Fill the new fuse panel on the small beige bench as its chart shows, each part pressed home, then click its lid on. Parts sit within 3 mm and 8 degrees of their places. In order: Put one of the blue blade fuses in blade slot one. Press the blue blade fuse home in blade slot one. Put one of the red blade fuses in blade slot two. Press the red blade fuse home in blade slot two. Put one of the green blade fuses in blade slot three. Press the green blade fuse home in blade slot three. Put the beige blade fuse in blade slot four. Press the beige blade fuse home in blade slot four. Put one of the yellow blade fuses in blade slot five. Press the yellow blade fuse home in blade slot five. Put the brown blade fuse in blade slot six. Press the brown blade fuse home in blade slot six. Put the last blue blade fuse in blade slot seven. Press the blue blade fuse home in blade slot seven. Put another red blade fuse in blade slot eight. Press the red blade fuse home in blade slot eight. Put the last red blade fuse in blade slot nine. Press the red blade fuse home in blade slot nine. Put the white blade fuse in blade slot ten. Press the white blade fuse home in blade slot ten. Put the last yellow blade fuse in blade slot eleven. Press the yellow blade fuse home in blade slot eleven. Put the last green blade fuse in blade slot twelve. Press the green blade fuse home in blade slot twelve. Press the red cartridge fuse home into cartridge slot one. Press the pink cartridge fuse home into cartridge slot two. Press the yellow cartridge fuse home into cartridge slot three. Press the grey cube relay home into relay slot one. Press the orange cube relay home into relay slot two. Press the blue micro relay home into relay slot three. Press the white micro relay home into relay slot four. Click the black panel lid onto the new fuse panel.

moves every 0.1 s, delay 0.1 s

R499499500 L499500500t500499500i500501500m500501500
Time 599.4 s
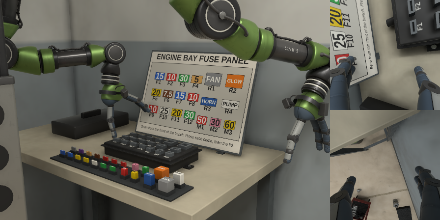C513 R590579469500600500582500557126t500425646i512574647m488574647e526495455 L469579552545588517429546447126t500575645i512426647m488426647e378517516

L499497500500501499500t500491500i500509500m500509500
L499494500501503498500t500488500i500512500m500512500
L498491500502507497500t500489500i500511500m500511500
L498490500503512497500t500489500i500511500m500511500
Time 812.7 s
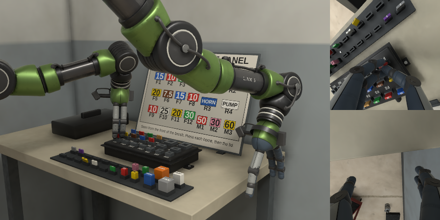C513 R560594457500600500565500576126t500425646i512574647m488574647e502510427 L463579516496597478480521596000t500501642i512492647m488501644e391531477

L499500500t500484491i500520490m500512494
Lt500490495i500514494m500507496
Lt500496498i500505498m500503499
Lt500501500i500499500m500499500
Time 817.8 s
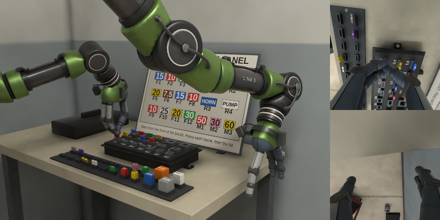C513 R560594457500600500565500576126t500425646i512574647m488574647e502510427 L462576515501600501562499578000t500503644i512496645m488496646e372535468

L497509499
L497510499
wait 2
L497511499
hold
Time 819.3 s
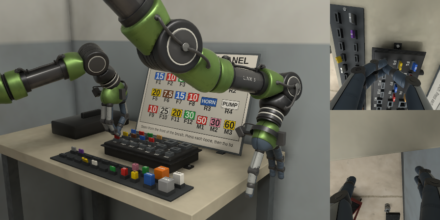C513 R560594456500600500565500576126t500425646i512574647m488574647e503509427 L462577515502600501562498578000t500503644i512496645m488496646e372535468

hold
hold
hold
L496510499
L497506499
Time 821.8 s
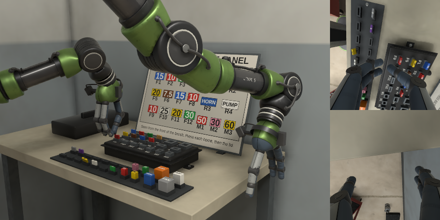C513 R560594457500600500565500576126t500425646i512574647m488574647e502510427 L458574502500600498549502587008t500513645i512489646m488488646e368535466

L485500456496477501500t500500501i500500501m500501501
L486505459496476501500t500499500i500502500m500501500
L487511463496476502500t500496499i500504499m500503499
L490517472496476502500t500500501i500499500m500499500
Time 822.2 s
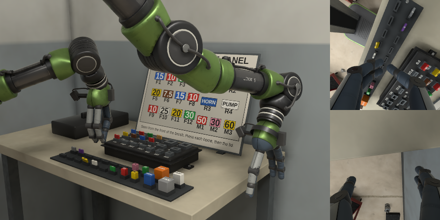C513 R560594457500600500565500576126t500425646i512574647m488574647e502510427 L454575488500600493523506597005t500511645i512490646m488489646e366535465

L493521481496477501500t500501501i500499500m500499500
L496520489496479501500
L497517495497482501500i500499500
L498511498498488501500
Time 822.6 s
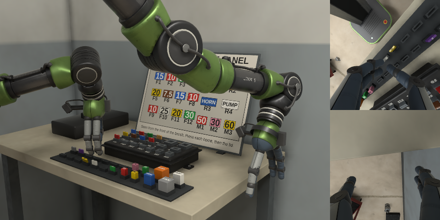C513 R561594457500600500565500576126t500425646i512574647m488574647e502510427 L453582483501599489499511599006t500512646i512489646m488489646e367535465

L498507500
L498503500499498500500
hold
hold
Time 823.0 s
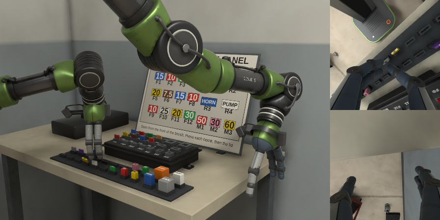C513 R561594457500600500565500576126t500425646i512574647m488574647e502510427 L452584483501599488493512599007t500512646i512489646m488489646e367535465

L499500500
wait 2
L499503500
L499506500
L498508500
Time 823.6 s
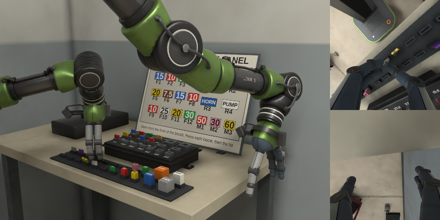C513 R561594457500600500565500576126t500425646i512574647m488574647e502510427 L452584483501599488493512599007t500512646i512489646m488489646e367535465

L498509500
L499507500
L499505500
hold
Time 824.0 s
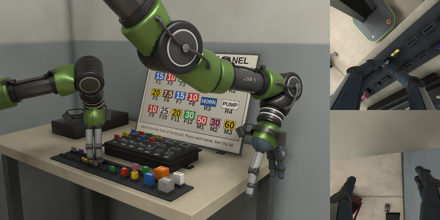C513 R561594457500600500565500576126t500425646i512574647m488574647e502510427 L452587483501599488493512599007t500512646i512489646m488489646e367535465

hold
hold
Lt500495500i500504500m500504500
L499500499
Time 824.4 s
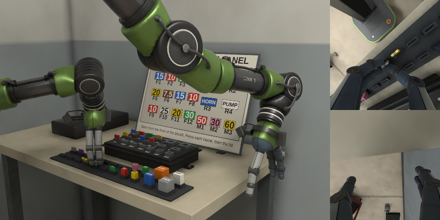C513 R561594457500600500565500576126t500425646i512574647m488574647e502510427 L452587483501599488493512599007t500512646i512489646m488489646e367535465

Lt500494499i500504500
Lt500496500i500505500m500504500
Lt500499500i500501500m500502501
Lt500496498i500503498m500501499
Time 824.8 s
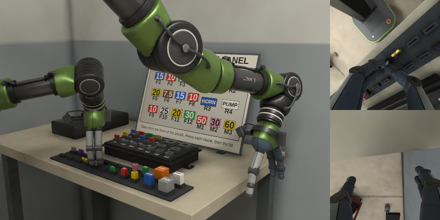C513 R560594457500600500565500576126t500425646i512574647m488574647e502510427 L452588483501599488493512599000t500508646i512492647m488493647e367535465

Lt500493496i500505497m500503498
Lt500492496i500506497
Lm500503499
Lt500496499i500505499m500501500
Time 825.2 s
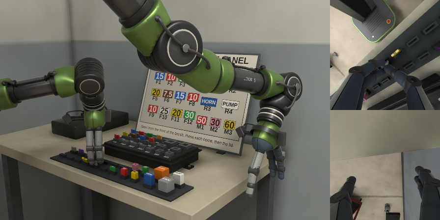C513 R561594457500600500565500576126t500425646i512574647m488574647e502510427 L453588483501599488493512599000t500506645i512492646m488495645e367535465

Lt500498500i500503499m500499501
Li500504499
Lm500499500
hold
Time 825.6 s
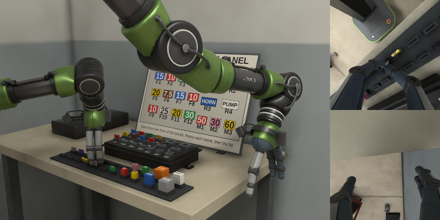C513 R560594457500600500565500576126t500425646i512574647m488574647e502510427 L453588483501599488493512599000t500507646i512492647m488494646e367535465

L498498500t500496498m500501499
L498489500t500492496i500508497m500504499
L499478501t500487493i500511495m500507497
L503465507i500512494
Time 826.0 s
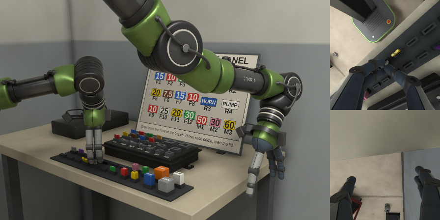C513 R561594457500600500565500576126t500425646i512574647m488574647e502510427 L452585483501599488493512599000t500505645i512492647m488496645e367535465

L509459515500499500500t500488494i500513494m500507497
L519467529498498501500t500488494i500514494m500507497
L528479541496496503500
L535490551495495504500t500487493i500515493m500507496
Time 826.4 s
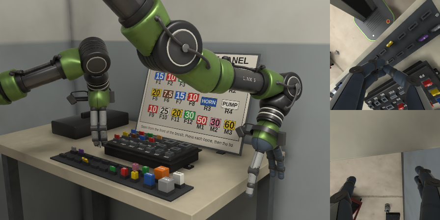C513 R560594457500600500565500576126t500425646i512574647m488574647e502510427 L458574491500599486491514599000t500504644i512492647m488498644e376535467

L537496555495494505500
L532502549495494505500t500485492i500516492m500509496
L525506540495494504500t500483491i500519491m500510495
L515508525t500480488i500521489m500512493
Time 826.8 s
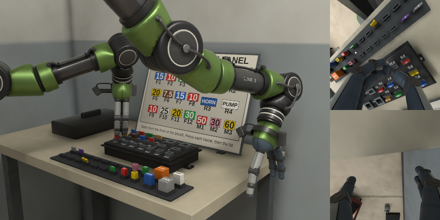C513 R561594457500600500565500576126t500425646i512574647m488574647e502510427 L469574507495598479483520597000t500504644i512492646m488498644e393530474

L507507512498498501500t500478487i500523488m500514492
L501505504t500477486i500524487m500515492
Li500524486
Li500525486
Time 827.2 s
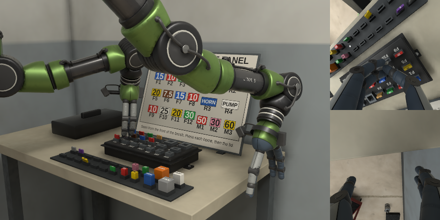C513 R560594457500600500565500576126t500425646i512574647m488574647e502510427 L471576511495597477481521596000t500503644i512492646m488499644e397529476

Lm500514492
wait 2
L498501500501500499500
L498502500
L498503500
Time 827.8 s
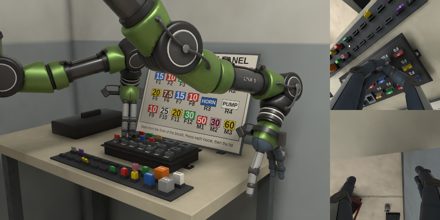C513 R561594457500600500565500576126t500425646i512574647m488574647e502510427 L471576511495597478481521596000t500503644i512492646m488499644e396529476

L498503500
L498503500
L499503500
L499503500
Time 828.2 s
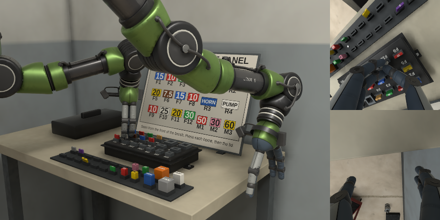C513 R561594457500600500565500576126t500425646i512574647m488574647e502510427 L471578511495597478482521596000t500503644i512492646m488499644e396529476

L498505500
L498506500
L498507500t500479487i500526485
L498508500
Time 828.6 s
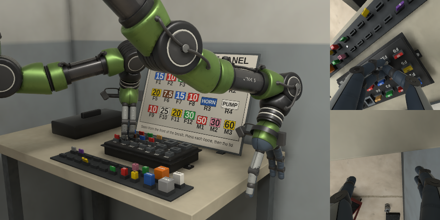C513 R560594457500600500565500576126t500425646i512574647m488574647e502510427 L471579511495597478482521596000t500503643i512492646m488499644e396529476

L498508499
L498508499
L498509499t500481489
hold
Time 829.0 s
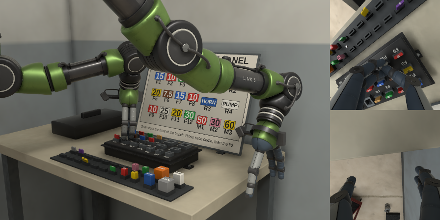C513 R560594457500600500565500576126t500425646i512574647m488574647e502510427 L471579511495597478482521596000t500502643i512492646m488499644e396529476

L497509499
L497509499t500478486i500523489
hold
hold
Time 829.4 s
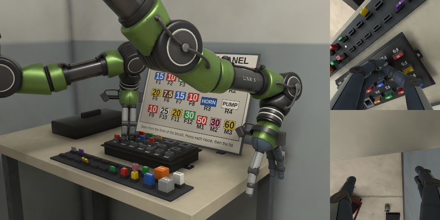C513 R560594457500600500565500576126t500425646i512574647m488574647e502510427 L471580511495598478482521596000t500501642i512492646m488499644e396529476

hold
L498504499
L498500499
L499499499
hold
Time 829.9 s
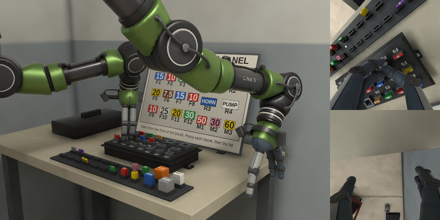C513 R560594457500600500565500576126t500425646i512574647m488574647e502510427 L471579511495597478482521596000t500501642i512492647m488499644e396529476

hold
hold
Lt500489494i500512494m500507496
Lt500499500i500501500m500501500
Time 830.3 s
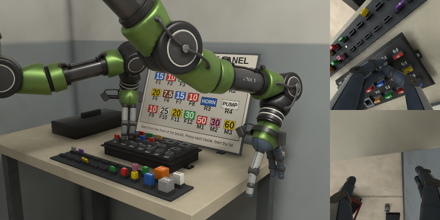C513 R560594457500600500565500576126t500425646i512574647m488574647e502510427 L471579511495597478482521596000t500501642i512492647m488499644e396529476

L499500500t500501500i500498500m500499500
Lt500502500i500497500m500498500
Lt500503499i500497499m500497499
Lt500506500i500496499m500494500
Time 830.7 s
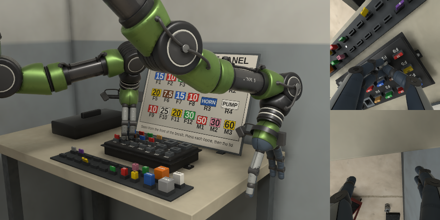C513 R561594457500600500565500576126t500425646i512574647m488574647e502510427 L471579511495597478482521596000t500504643i512489648m488497644e396529476

Lt500507502m500492502
Lt500507503m500492503
Lt500506502i500499500
Li500501500m500497501
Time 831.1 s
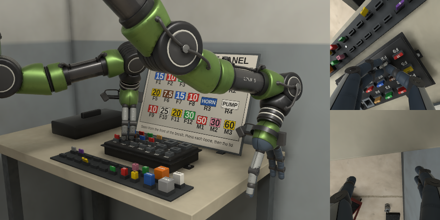C513 R561594457500600500565500576126t500425646i512574647m488574647e502510427 L471579511495597478482521596007t500511645i512485647m488489646e396529476

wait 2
Lm500499500
hold
L499496500
L499493500
L499490500502505499500
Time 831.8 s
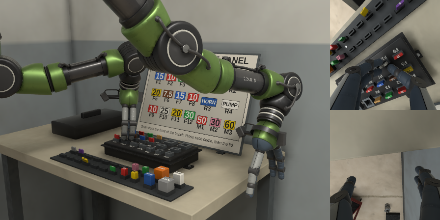C513 R561594457500600500565500576126t500425646i512574647m488574647e502510427 L471579511495597478482521596011t500514645i512486647m488487646e396529476

L498490499503511498500
L498492499504516497500
L497495498504519497500
L497497498505521497500
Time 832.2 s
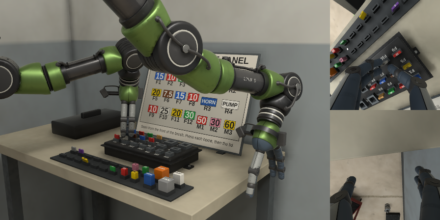C513 R561594457500600500565500576126t500425646i512574647m488574647e502510427 L471576511495598482494518598011t500514645i512486647m488487646e393530475

L497497498505523496500
L497497498505524496500
L496498498505524496500
L496498498505523496500
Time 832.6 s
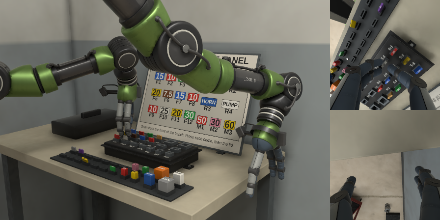C513 R561594457500600500565500576126t500425646i512574647m488574647e502510427 L470575510495599489521512597011t500514645i512486647m488487646e387532472

L497497498505523496500
L497497497505522496500
L497497497505522496500
L497498498504520496500
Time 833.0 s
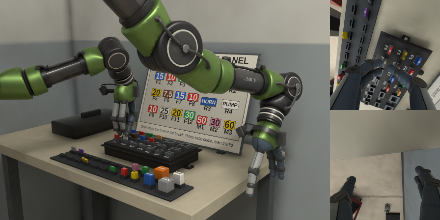C513 R561594457500600500565500576126t500425646i512574647m488574647e502510427 L470574510497600496546505589011t500514645i512486647m488487646e381534470

L497497498504518497500
L497498499502512498500
hold
hold
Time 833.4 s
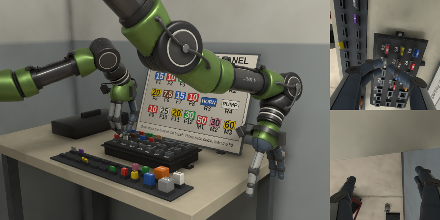C513 R560594457500600500565500576126t500425646i512574647m488574647e502510427 L469574509499600500562500579011t500514645i512486647m488487646e377534469

hold
hold
L499500499t500496500i500505500m500504500
L498501499
L498503499i500505500m500504500
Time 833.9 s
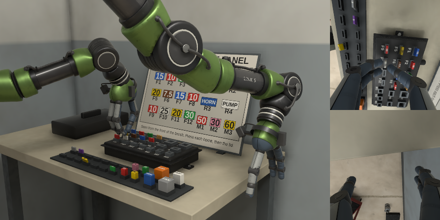C513 R561594457500600500565500576126t500425646i512574647m488574647e502510427 L469574509500600500562500578006t500512645i512489647m488489646e377534469

L498504500t500496500i500505500m500504500
L499504500t500496500i500505500m500504500
L499504500t500496500m500504500
L499504500t500499499i500502499m500501499
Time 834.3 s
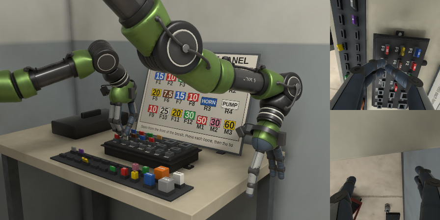C513 R561594457500600500565500576126t500425646i512574647m488574647e502510427 L469576509500600500563500578000t500507645i512494647m488493646e377534469

L498504500t500491496i500508497m500507497
L498504499t500490495i500509496m500508496
L498505499t500495498i500505498m500504499
L498506499t500498500i500503499m500502500
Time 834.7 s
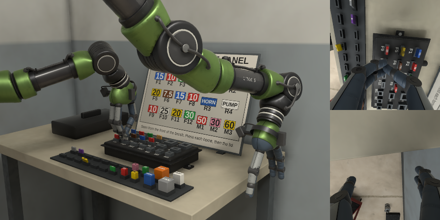C513 R560594457500600500565500576126t500425646i512574647m488574647e502510427 L469576509500600500562500578000t500504643i512496646m488496645e377534469

L497507499500500500500t500497499i500504498
L497508499t500496499m500503499
L497509499
Lt500494498i500506498m500504499
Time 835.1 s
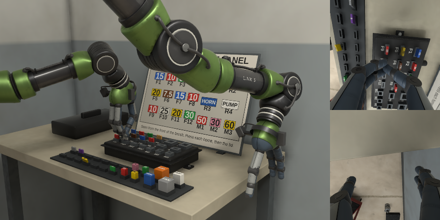C513 R560594457500600500565500576126t500425646i512574647m488574647e502510427 L469576509501600501563499578000t500504643i512496646m488496645e377534469

Lm500505498
Lt500493497i500507497m500506498
hold
Lt500491496i500508496m500507497
hold
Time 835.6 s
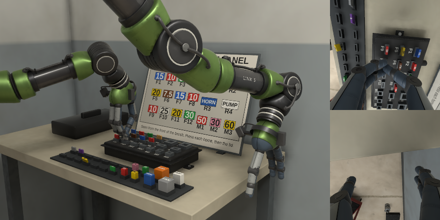C513 R560594457500600500565500576126t500425646i512574647m488574647e502509427 L469576509501600501563499578000t500504643i512497646m488496645e377534469

Lt500490495i500509496m500508497
L496510498
L496511498t500488494i500510495m500509496
L496512498
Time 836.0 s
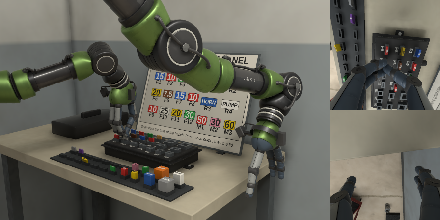C513 R560594457500600500565500576126t500425646i512574647m488574647e502509427 L469576509501600501563499578000t500504643i512497645m488496645e376534469

L496513498t500487494i500512495m500510496
L496514498t500486493m500511495
L496515498
Lt500484492i500513494m500511495
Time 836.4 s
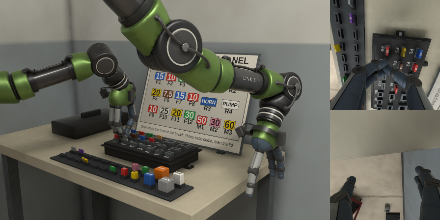C513 R560594457500600500565500576126t500425646i512574647m488574647e503509427 L469577509501600501563499578000t500504643i512497645m488497644e376535468

L496513498
Lt500483491i500514493m500513495
hold
Lt500481490i500515492m500514494
hold
Lt500480488i500517491m500515492
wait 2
L497509498
L498505499
L498501499
